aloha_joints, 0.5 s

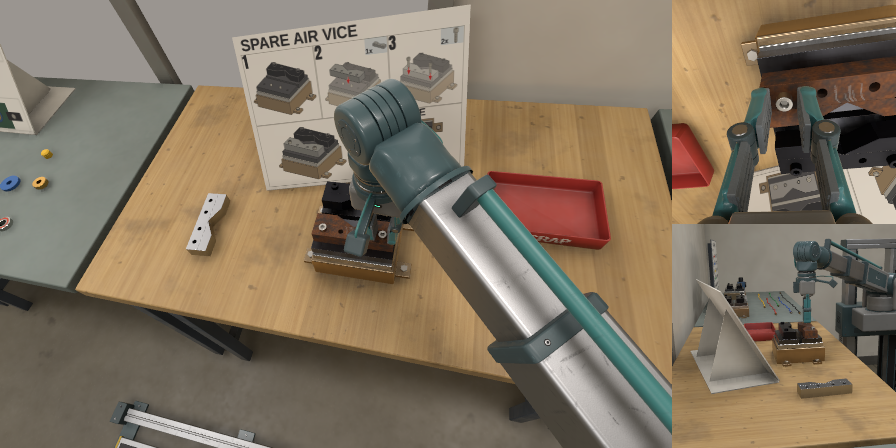R joints 44 104 124 124 0 -105 51, 543 -477 124, -1 0 -100, 100 -9 -1, 21. Torso joints 549. Base. Camera 480 -184 638, 23 -48 -84, -96 -24 -12
[0.768, 1.817, 0.124, 0.124, -0.003, -1.824, 0.888, 0.21, 0.549, 0.000, 0.000, 0.000]

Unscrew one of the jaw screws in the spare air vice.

[0.769, 1.817, 0.124, 0.124, 0.001, -1.821, 2.029, 0.22, 0.549, 0.000, 0.000, 0.000]
